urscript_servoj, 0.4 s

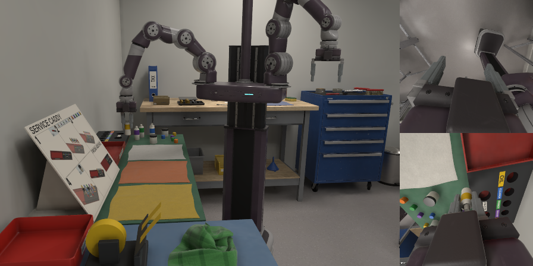R joints 53 44 23 92 0 22 -81, 303 -509 99, 0 0 -100, 46 -89 0, 26. L joints 56 -5 9 127 0 49 -57, 201 404 354, 0 1 -100, -1 -100 -1, 94. Torso joints 840. Base. Camera 1665 391 431, -91 -34 -22, -35 94 1
servoj([0.9233, 0.7614, 0.3980, 1.5994, 0.0044, 0.3826, -1.4097]) # right
rq_move(183) # right
servoj([0.9859, -0.0955, 0.1521, 2.2244, -0.0067, 0.8567, -0.9905]) # left
rq_move(0) # left
set_torso([0.840])
set_base([0.000, 0.000, 0.0000])

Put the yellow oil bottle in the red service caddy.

servoj([0.9488, 1.0048, 0.2389, 1.2496, 0.0023, 0.6477, -1.4330]) # right
rq_move(195) # right
set_base([0.000, 0.000, 0.0002])
